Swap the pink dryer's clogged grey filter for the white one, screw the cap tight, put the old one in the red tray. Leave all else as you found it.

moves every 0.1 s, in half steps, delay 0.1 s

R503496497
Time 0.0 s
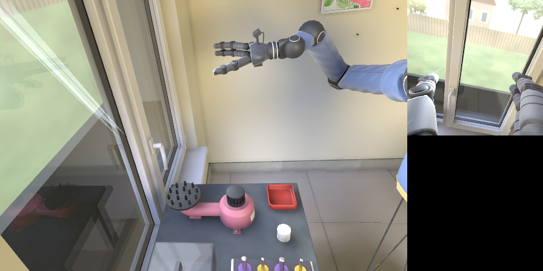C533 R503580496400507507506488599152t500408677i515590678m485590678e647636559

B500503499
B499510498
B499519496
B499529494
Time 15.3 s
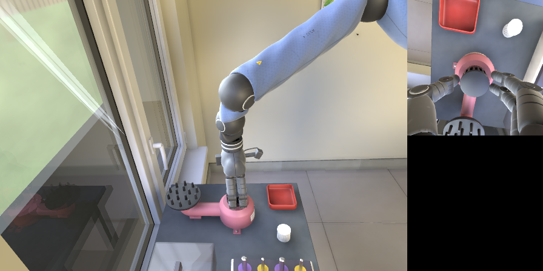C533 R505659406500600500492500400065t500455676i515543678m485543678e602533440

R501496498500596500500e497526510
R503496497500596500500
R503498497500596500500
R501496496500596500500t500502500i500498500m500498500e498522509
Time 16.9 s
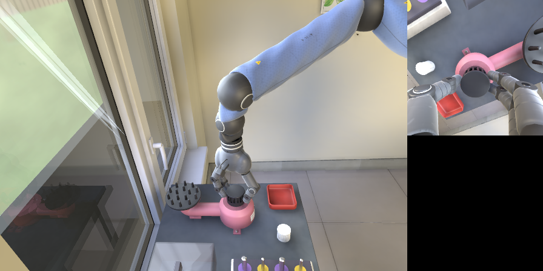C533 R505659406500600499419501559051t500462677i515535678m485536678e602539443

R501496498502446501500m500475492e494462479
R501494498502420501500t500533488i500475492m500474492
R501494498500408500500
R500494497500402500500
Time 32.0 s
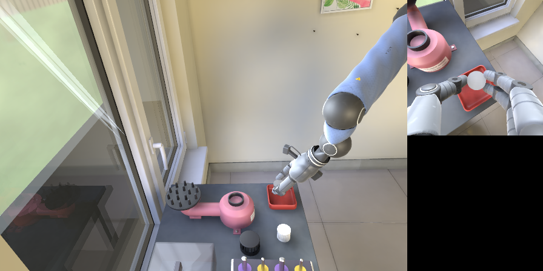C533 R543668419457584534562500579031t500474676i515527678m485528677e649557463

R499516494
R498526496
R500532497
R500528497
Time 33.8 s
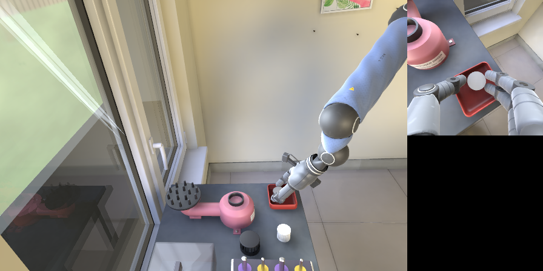C533 R543675419457584534562500578039t500469676i515531678m485532677e647558463

R496450471497506497500t500493500i500506500m500505501e476460488
R492462444494510495500e428426468
R488472430494512492500e408412457
R489486426491516490500m500502500
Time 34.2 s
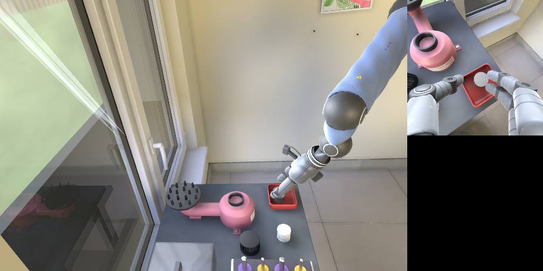C533 R542665413459585533565501576050t500462676i515536678m485536678e640548459

R492500425488518490500
R492508423488518490500
R491510420491518490500
R489512413491518490500e398468435
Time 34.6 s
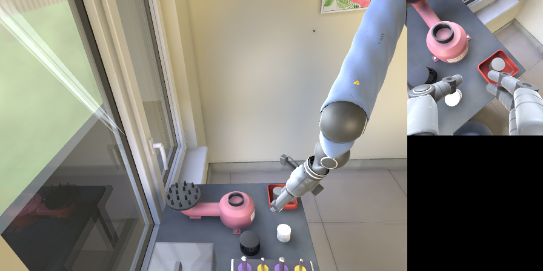C533 R540665397470590531574502567053t500461676i515537678m485537678e617530445

R492510423491514492500
R495506446494508495500
R499500473
hold
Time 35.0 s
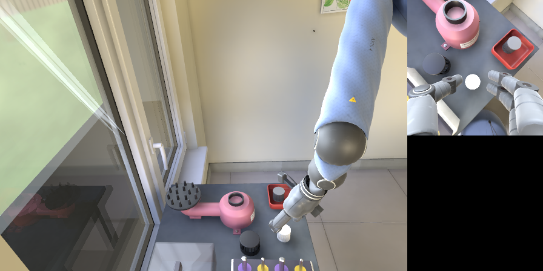C533 R538668382479593530581500559053t500461676i515537678m485537678e598524432

hold
R501496498
hold
hold
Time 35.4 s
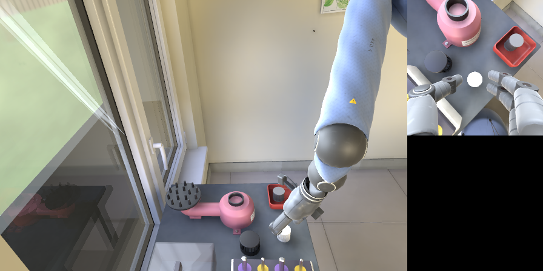C533 R538668381479593529581500559053t500461676i515537678m485537678e598523432

hold
R500512497t500504500i500496500m500496500
R498526499t500503500i500497500m500497500
R498534499i500496500m500497500
R498532496t500505500i500494500m500495500
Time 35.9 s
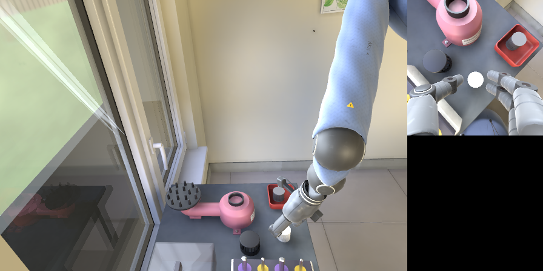C533 R538671381479593529581500559048t500464676i515535678m485535678e595525431

R500518497m500495500
Rt500505500i500494500m500495500
Rt500504500i500494500m500495500
R503496497t500504500i500494500m500495500
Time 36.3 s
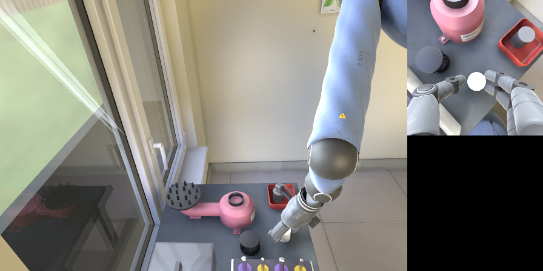C533 R537675381479593529581500559038t500469676i515529678m485530678e593527431

Rt500504500i500494500m500495500
Rt500499500i500499500m500495500
R501496498t500501499i500498499m500499499
R501488498t500505498i500495498m500497498
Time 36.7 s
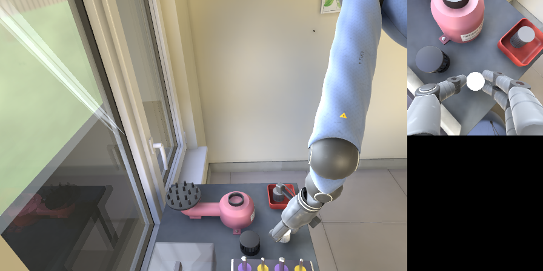C533 R537675381479593529581500559032t500471677i515525679m485526678e593527431

R500476500t500510497i500493498m500495498
R488454508t500508498i500495498m500496499e531490513
R472434521500502500500e541484516
R449422536500504500500e545478514
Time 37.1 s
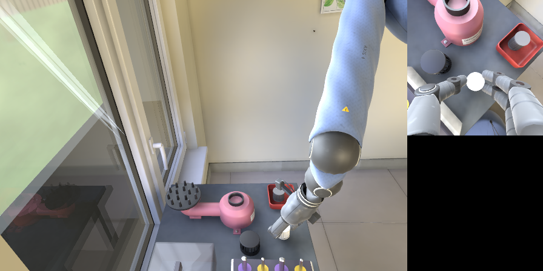C533 R536670382479593529581500559030t500472676i515524678m485526678e596525432

R429422550500504500500i500494499m500495499e538484511
R417434559500504500500e525492508
R411446564502504501500e506498502
R414470559502504501500t500508498i500493498m500494498e490506499
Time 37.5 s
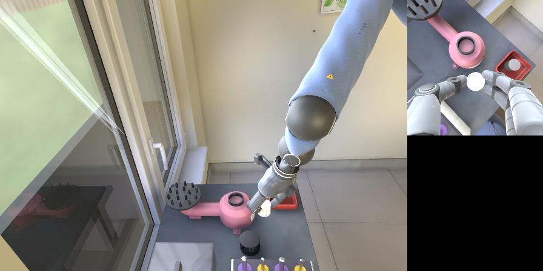C533 R522655392480594529582500557030t500472676i515524678m485526678e604521434

R428490549e481514497
R451506534t500509498i500492497m500493498
R473512519
R491506508
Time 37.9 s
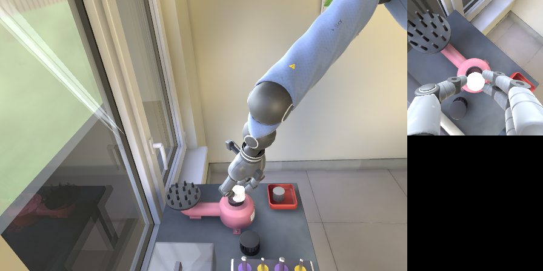C533 R506653404481594529583500555029t500472676i515524678m485525678e601522433

Ri500493498
hold
hold
hold
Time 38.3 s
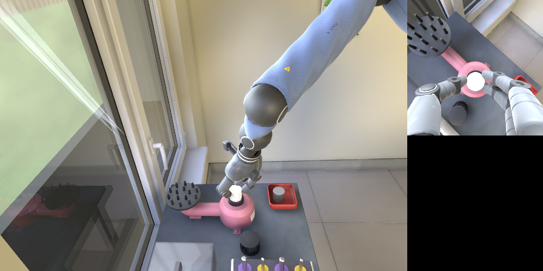C533 R505654405480593530583500555029t500472676i515524678m485525678e601522433

hold
hold
R501500498
R503502500
R503506500
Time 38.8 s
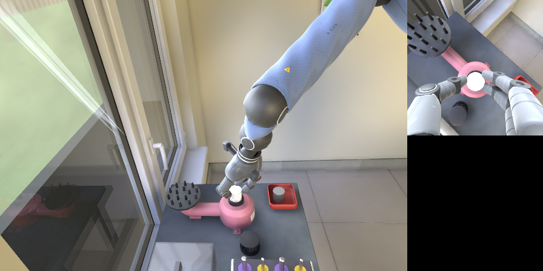C533 R505654405480593530583500555029t500472676i515524678m485525678e600522433

R501508498
R501508498
R501506498
hold
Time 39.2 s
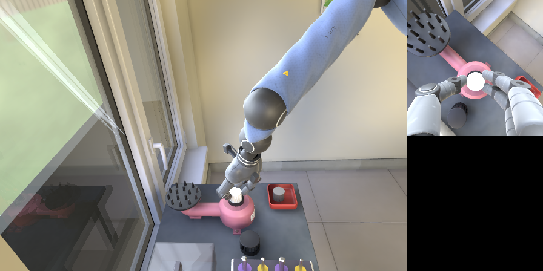C533 R505656405480593530583500555029t500472676i515524678m485525678e600523433

hold
R503496497
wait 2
R501502498
R500506497
